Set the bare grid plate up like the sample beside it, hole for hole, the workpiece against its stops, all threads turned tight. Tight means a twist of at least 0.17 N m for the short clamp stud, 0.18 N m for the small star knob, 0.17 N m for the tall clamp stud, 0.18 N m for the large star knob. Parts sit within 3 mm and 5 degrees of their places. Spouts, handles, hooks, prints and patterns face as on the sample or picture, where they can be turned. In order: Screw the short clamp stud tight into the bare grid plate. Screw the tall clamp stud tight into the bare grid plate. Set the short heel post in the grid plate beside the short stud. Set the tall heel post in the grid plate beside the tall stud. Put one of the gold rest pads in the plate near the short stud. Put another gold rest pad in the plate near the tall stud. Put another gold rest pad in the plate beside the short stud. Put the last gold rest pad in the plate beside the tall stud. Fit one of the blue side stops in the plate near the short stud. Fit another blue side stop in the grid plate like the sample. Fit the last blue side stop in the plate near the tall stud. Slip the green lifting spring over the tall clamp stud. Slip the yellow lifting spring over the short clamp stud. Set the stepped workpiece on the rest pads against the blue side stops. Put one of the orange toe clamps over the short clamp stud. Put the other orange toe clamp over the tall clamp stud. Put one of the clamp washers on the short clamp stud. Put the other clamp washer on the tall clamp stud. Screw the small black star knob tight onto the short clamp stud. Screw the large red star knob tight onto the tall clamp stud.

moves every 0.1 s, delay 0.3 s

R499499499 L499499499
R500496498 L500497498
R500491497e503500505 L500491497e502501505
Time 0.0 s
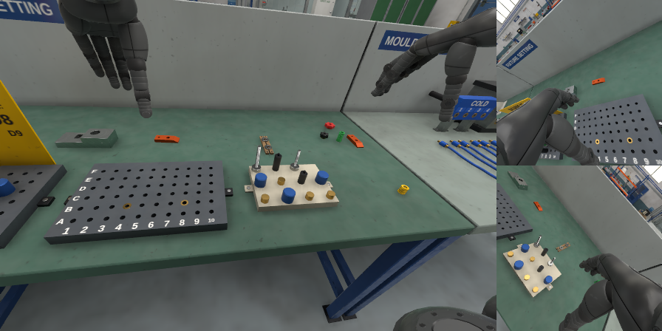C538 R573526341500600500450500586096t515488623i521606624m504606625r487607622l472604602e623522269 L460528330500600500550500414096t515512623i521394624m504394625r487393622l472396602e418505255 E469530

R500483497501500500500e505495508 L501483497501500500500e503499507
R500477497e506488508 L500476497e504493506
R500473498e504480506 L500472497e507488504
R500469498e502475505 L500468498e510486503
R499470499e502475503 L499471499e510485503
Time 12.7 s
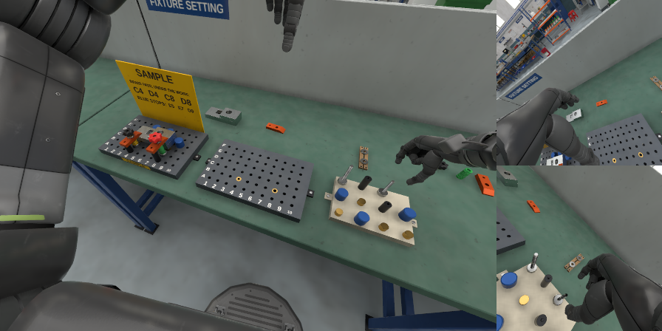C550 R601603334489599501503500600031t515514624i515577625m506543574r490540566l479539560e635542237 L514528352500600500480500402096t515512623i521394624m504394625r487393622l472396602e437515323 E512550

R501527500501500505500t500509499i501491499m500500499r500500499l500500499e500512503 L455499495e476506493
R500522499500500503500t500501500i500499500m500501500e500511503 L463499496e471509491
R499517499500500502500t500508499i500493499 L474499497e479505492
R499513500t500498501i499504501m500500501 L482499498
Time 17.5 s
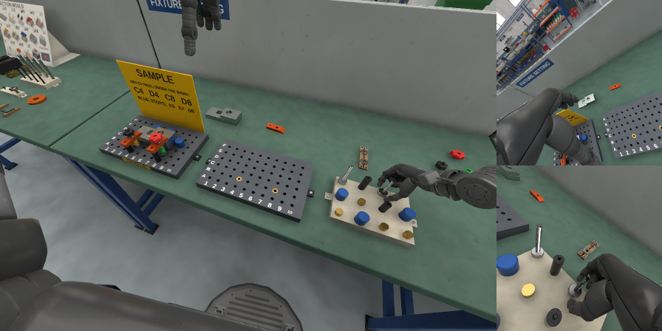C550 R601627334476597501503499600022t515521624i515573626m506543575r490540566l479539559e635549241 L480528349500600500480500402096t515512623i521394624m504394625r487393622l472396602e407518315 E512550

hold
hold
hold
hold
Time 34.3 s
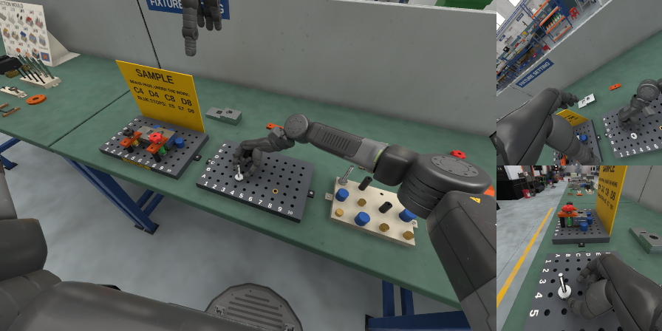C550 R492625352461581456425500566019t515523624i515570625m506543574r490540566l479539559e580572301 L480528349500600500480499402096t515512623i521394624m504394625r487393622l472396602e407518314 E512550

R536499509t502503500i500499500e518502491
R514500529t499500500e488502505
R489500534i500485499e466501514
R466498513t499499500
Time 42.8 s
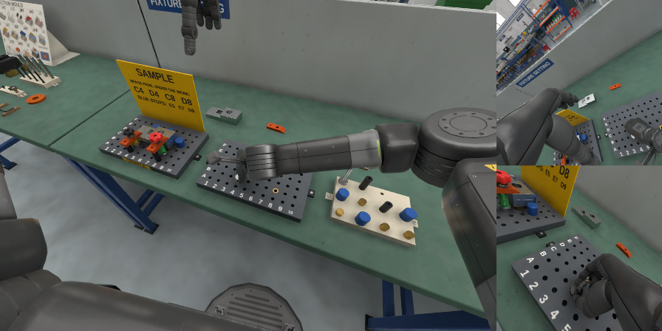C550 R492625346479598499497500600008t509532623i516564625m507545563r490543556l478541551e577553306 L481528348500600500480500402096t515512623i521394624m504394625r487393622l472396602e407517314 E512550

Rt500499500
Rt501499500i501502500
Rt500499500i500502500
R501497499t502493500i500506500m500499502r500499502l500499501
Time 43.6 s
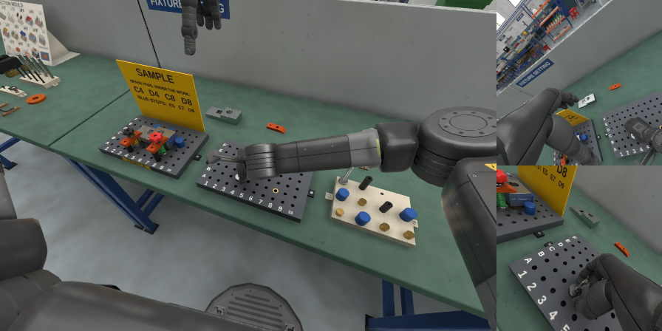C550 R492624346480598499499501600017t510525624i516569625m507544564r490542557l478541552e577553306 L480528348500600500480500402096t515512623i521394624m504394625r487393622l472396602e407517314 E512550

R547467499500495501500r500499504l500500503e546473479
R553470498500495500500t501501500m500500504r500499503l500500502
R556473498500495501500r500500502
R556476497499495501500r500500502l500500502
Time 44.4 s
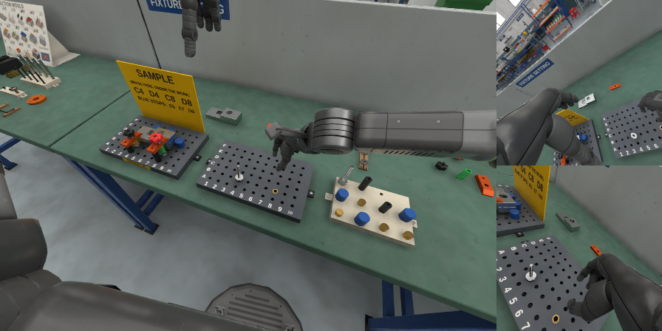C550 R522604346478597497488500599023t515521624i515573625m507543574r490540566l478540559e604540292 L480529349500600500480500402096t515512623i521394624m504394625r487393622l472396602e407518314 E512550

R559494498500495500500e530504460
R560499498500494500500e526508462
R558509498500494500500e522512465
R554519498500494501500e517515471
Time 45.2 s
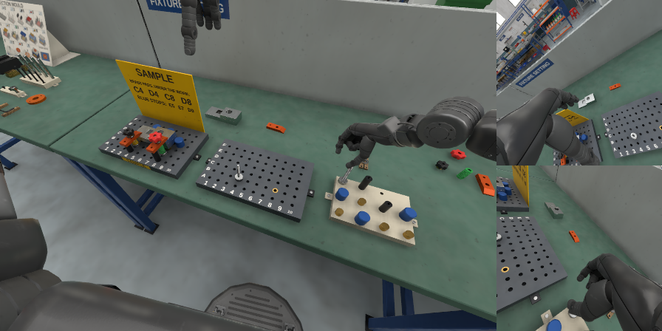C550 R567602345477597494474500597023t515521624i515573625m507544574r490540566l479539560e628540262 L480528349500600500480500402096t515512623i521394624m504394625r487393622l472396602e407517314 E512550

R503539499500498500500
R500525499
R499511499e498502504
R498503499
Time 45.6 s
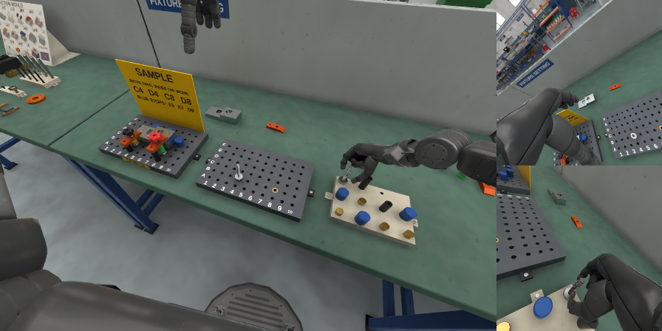C550 R575621345477597492469500595023t515521624i515573625m507544574r490540566l479539560e629549260 L480527349500600500480500402096t515512623i521394624m504394625r487393622l472396602e407517314 E512550

hold
hold
hold
hold
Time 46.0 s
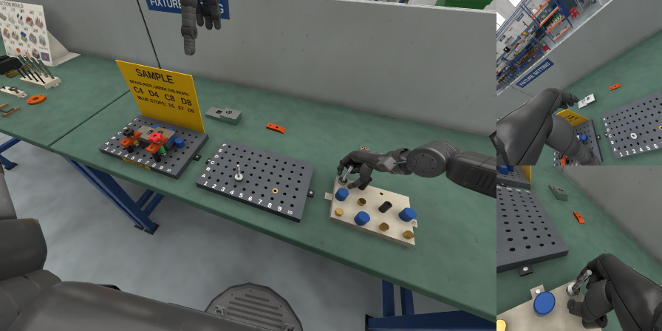C550 R575626345477597493469500595023t515521624i515573625m507544574r490540566l479539560e629552261 L480528349500600500480500402096t515512623i521394624m504394625r487393622l472396602e407518314 E512550

hold
R498498499
hold
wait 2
R498500499t500503500i500497500
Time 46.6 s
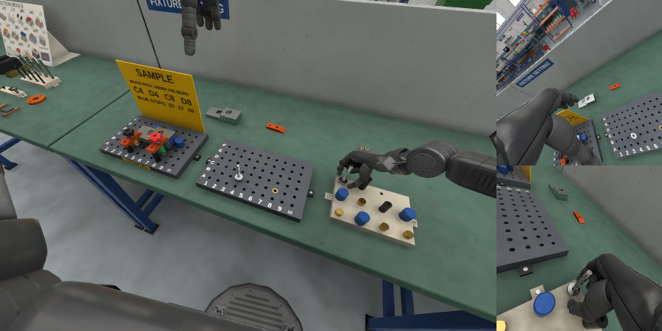C550 R575626345477597493469500595023t515521624i515573625m507544574r490540566l479539560e629552261 L480528349500600500480500402096t515512623i521394624m504394625r487393622l472396602e407518314 E512550

R497501499t500505500i500495500
hold
Rt500504500i500495500
Rt500504500i500495500
Rt500504500i500495500
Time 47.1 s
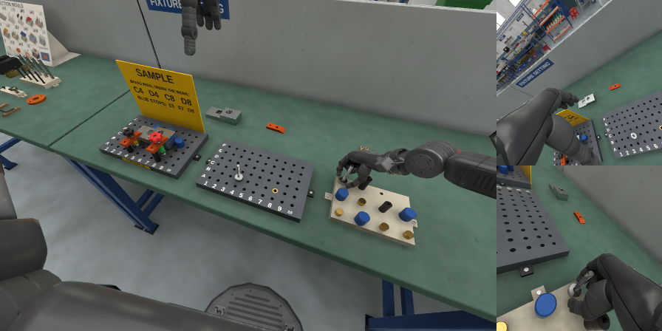C550 R574627345477597493469500595018t515524624i515570625m507544574r490540566l479539560e629552262 L480528349500600500480500402096t515512623i521394624m504394625r487393622l472396602e407518314 E512550

Rt500504500i500495500
Rt500501500i500498500
Rt500508498i501491498m500500499r500500499l500500499
R499497499t502517495i503484495m500500497r500500497l500500497
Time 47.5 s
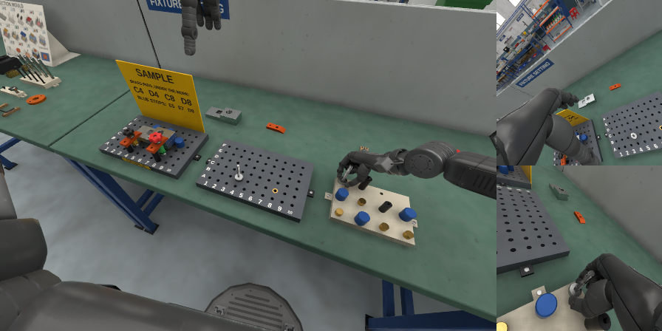C550 R574627345477597493469500595012t515528625i515566626m507544574r490540566l479539560e629552262 L480528349500600500480500402096t515512623i521394624m504394625r487393622l472396602e407518314 E512550

R499490499t502522493i503479492l501500497
R498482499500499500500t502520493m500500497r500500497
R491476498500496500500t502522493i503478492m500500497r500500497l501501497
R482475497500492500500m500500497r500500497
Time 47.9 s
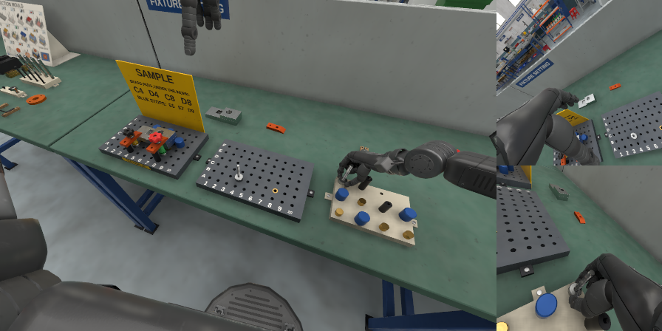C550 R574626345477597492469500595010t515529624i516564626m507544573r490540564l479539558e629552262 L480528349500600500480500402096t515512623i521394624m504394625r487393622l472396602e407518314 E512550

R468480495500487500500m500500497r500500497
R456485493500484500500m500500497r500500497l500500498e491494518
R448490491500482500500e487495524
R446493492500482500500m500500497r500501497l500500498e483497529
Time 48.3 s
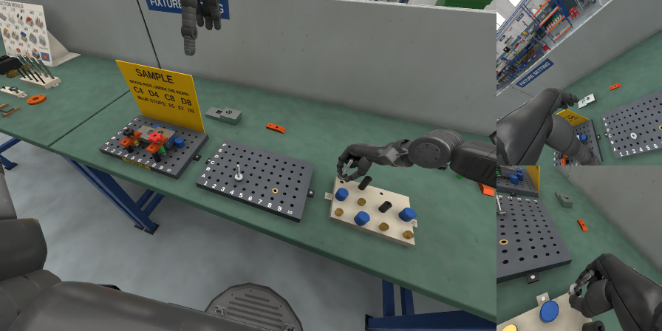C550 R570618344477597491462500593009t515529624i515563625m507544569r491540561l479540555e629549262 L480528349500600500480500402096t515512623i521394624m504394625r487393622l472396602e407518314 E512550

R445496491500482500500
R446498491500481500500m500500497l500501498
R446499491500481500500
R448503491500482500500m500501498r499501499
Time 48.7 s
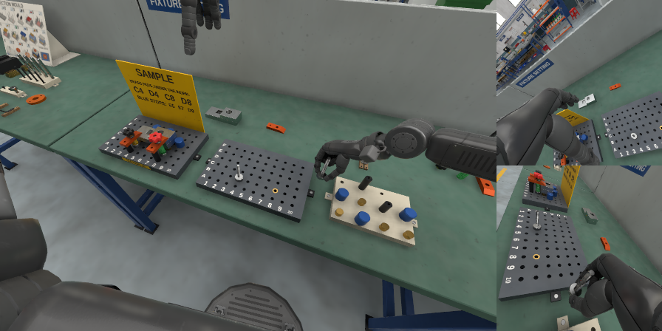C550 R550615341480597486442500581009t515529624i515563625m507544566r491540558l479540553e624547270 L480528349500600500480500402096t515512623i521394624m504394625r487393622l472396602e407517314 E512550

R450506491500483500500e472507530
R458509492500485501500r499502499l500501500e473508526
R471511495500489501500e480510518
R485513497500494500500
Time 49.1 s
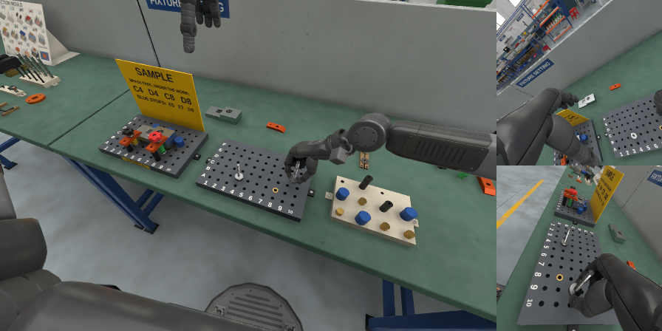C550 R530615338485597481423500564010t515529624i515563625m507544563r490541557l479541551e615549282 L480527348500600500480500402096t515512623i521394624m504394625r487393622l472396602e407517314 E512550

R495508498501497500500
hold
R501499499
hold
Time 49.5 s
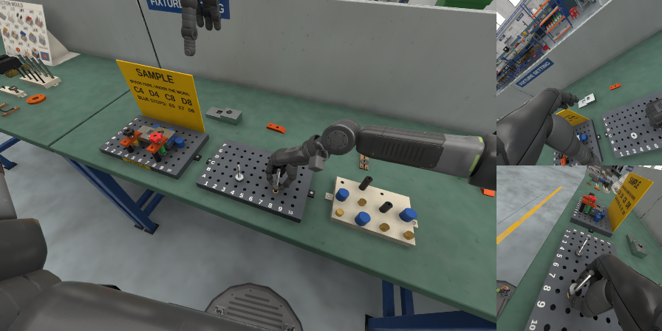C550 R520620336488597479415501553010t515529624i515563625m507545563r490542556l478542551e608553290 L480528348500600500480500402096t515512623i521394624m504394625r487393622l472396602e407518314 E512550

hold
hold
hold
R501499499
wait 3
R501500498
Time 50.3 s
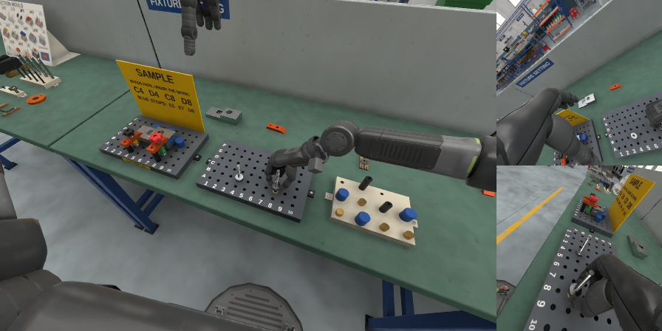C550 R519621336487597480415500552010t515529624i515563625m507545563r490542556l478542551e607554290 L480528348500600500480500402096t515512623i521394624m504394625r487393622l472396602e407518314 E512550

R501502498
R501503498
R500504499
R500503499
R500504499
R500503499
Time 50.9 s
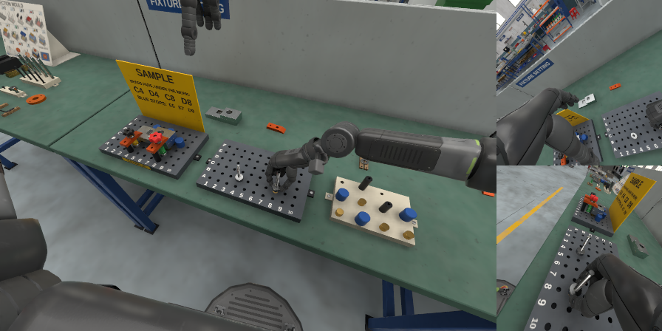C550 R520622336487597480415500552010t515529624i515563625m507545563r490542556l478542551e607555290 L480528348500600500480500402096t515512623i521394624m504394625r487393622l472396602e407518314 E512550

hold
R500500498
hold
hold
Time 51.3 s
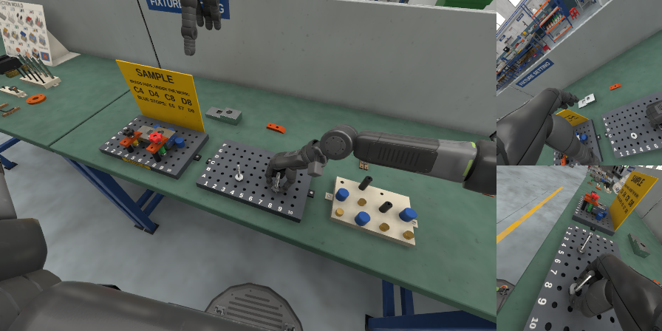C550 R520624336487597480415500553010t515529624i515563625m507545563r490542556l478542551e607556290 L480528348500600500480500402096t515512623i521394624m504394625r487393622l472396602e407518314 E512550

Rt501511497i502489497
Rt501500500i500499500
Rt500499500i500501500
R500500499499500500500t500498500i500501500
R502501501493500503500t500498500i500502500
R503502503488500507500t500497500i500502500
R504502504485500510500t500495500i500506500m500499504r500500503l500498502
R503502504484500510500t500496500m500498507r500499504l501497503
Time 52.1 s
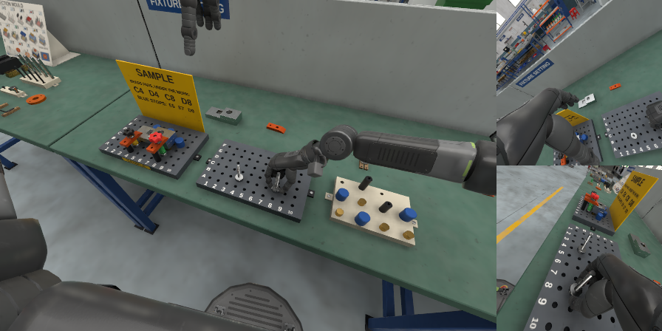C550 R520624336487597479415500552013t515527624i515566626m507545563r490542556l478542551e607556290 L480528348500600500480500402096t515512623i521394624m504394625r487393622l472396602e407518314 E512550

R503501504484500510500t500498500i500503500m499499509r500498507l501498505
R502501504485500509500
R499500512490501507500m499501504r500500504l500500503e485510509
R493500516m500500502r500500502e482504512
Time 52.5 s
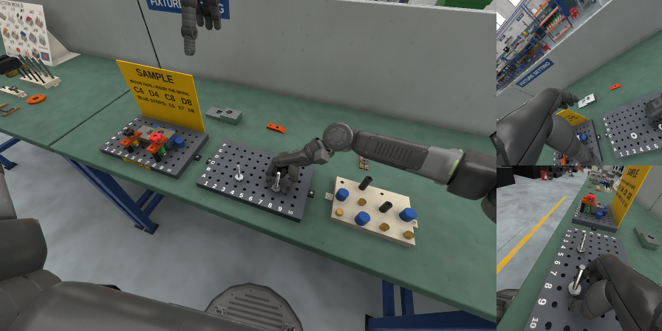C550 R521625337477590462415500552019t515523624i515571626m507544566r490542558l478540553e605564290 L480528349500600500480500402096t515512623i521394624m504394625r487393622l472396602e407518314 E512550

R483499503m500500502r500500502l500500502
R478499482
R496499468t502502500r500500502l501500502
R518502466t509507501
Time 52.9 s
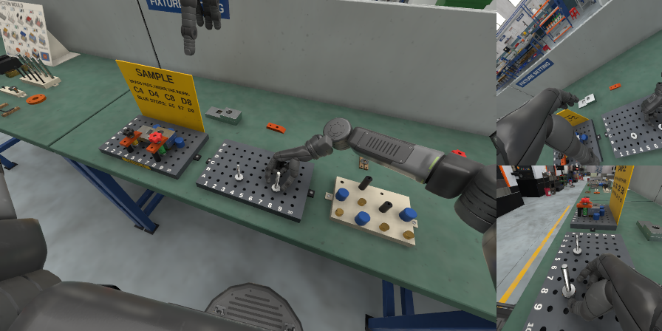C550 R520625341469580450415500553020t515523624i515571626m506543573r490541564l478539557e600569293 L480528348500600500480500402096t515512623i521394624m504394625r487393622l472396602e407517314 E512550

R534501488t509510500
R533499514t502503500e506500495
R508500530t499500500e483500514
R482500531i499485498e470500523
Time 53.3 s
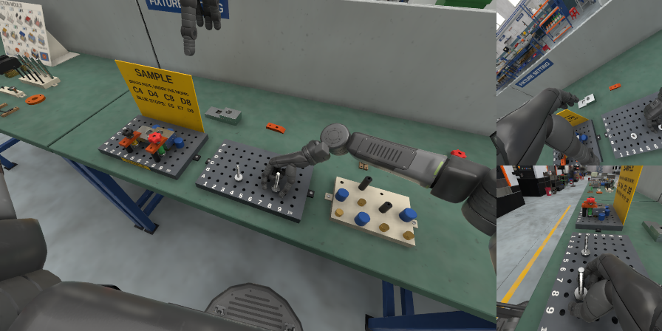C550 R517625334469581449415500552024t512519625i515571626m506543574r490541566l479539559e604569289 L480528348500600500480500402096t515512623i521394624m504394625r487393622l472396602e406517314 E512550

R464499507
R467498484i500498500
R495498468i500501500
R518502464500499500500t508506500
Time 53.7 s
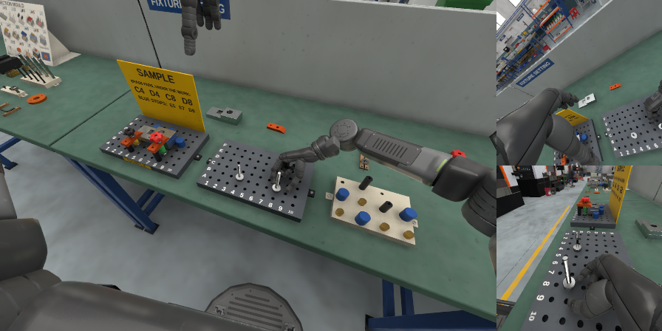C550 R522625340469580450415500553019t515523625i515572626m506543574r490541566l479539559e601570292 L480528349500600500480500402096t515512623i521394624m504394625r487393622l472396602e407518314 E512550

R534502487t510509500e523500482
R533499514t503502499e506499496
R508500531t501500500i500495500e484501513
R483500532t499499500i499485499e471502521
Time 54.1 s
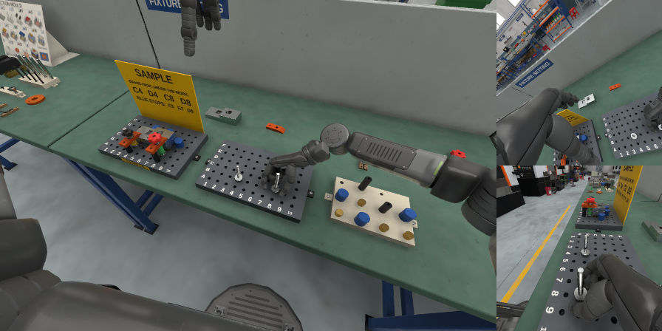C550 R519625332470581450415501552021t513521625i515571625m506543574r490541566l479539559e605569289 L480528348500600500480500402096t515512623i521394624m504394625r487393622l472396602e407517314 E512550

R464499508i500491499e477501516
R468498484i500498500e495498504
R495498468i500501500e518497488
R518501465t507507500e529498478
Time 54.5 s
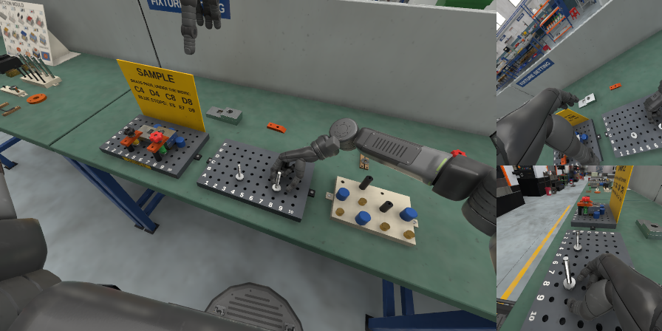C550 R522625340469581450415500552020t516523624i515572626m506543574r490541566l479539559e601569292 L480528349500600500480500402096t515512623i521394624m504394625r487393622l472396602e407517314 E512550

R535501489t507510500
R533499515t502503500
R508500531t499500500
R482500532t499499500i499487499
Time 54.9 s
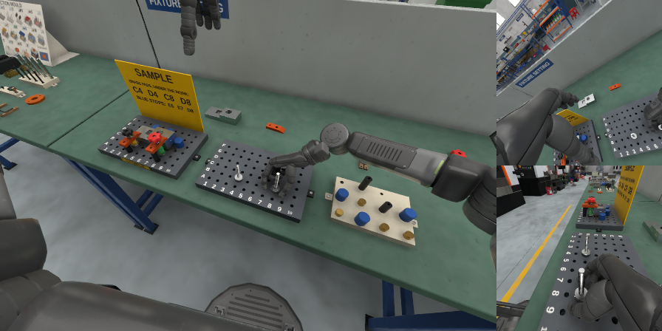C550 R519625332470581450415500552021t514521624i515571625m506543574r490541566l479539559e605568289 L480528348500600500480500402096t515512623i521394624m504394625r487393622l472396602e407517314 E512550

R464500507t499499500i500492499e477499517
R467498483i500498500
R495498468i500501500
R518502465
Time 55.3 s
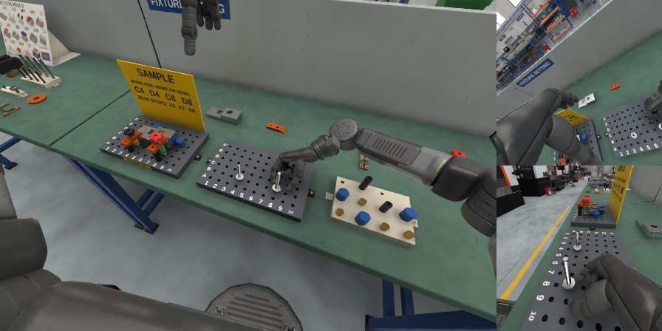C550 R524625339469581450415500552020t516524624i515573626m506543574r490541566l479539559e602570292 L480528349500600500480500402096t515512623i521394624m504394625r487393622l472396602e407518315 E512550

R534501487t509509500
R533499514t502503500e506500495
R507499531t500501500e483500514
R482499533t499499500i499486499e471500522
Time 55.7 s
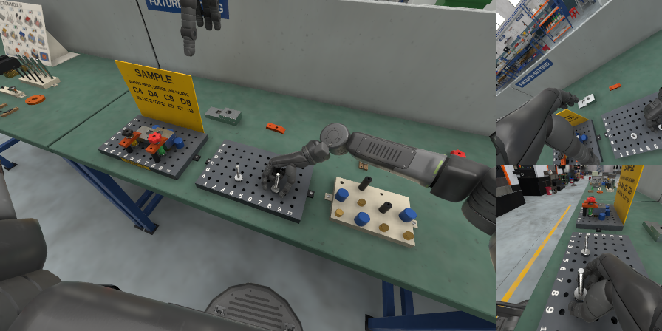C550 R519625332470581450415501552021t514521624i515571625m506543574r490541566l479539559e604569289 L480528348500600500480500402096t515512623i521394624m504394625r487393622l472396602e407517314 E512550

R464499508i500491499e477501517
R468498484i500498500e495498504
R495498468e518497488
R516501462t508507500i500501500e529499478
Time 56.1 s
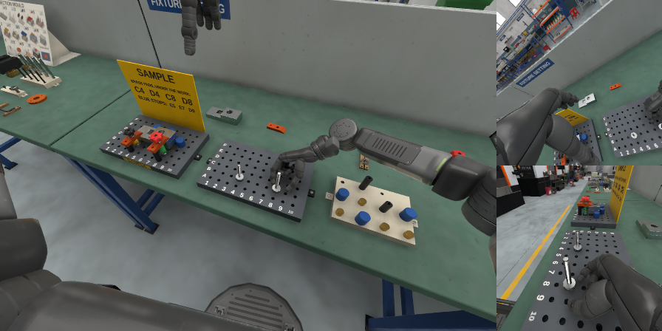C550 R522625340469581450415500552019t515523624i515572626m506543574r490541566l479539559e601569292 L480528349500600500480500402096t515512623i521394624m504394625r487393622l472396602e407518314 E512550

R521501476t508509500e524500481
Rt502503500
Rt500500501
Rt499499500
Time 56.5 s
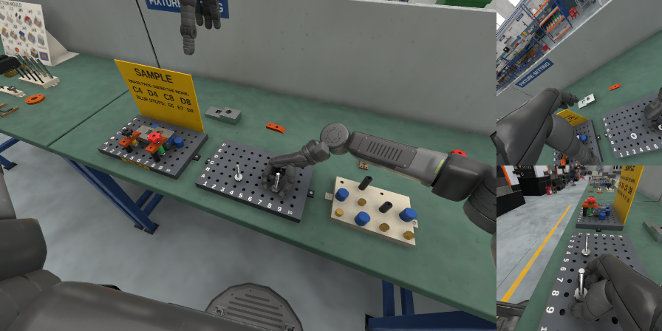C550 R518625332470581450415501552021t514521624i515570625m506543574r490541566l479539559e605568289 L480528348500600500480500402096t515512623i521394624m504394625r487393622l472396602e407517314 E512550

R501500498
R508499505i499497500
R521499517m500500501
R516499528
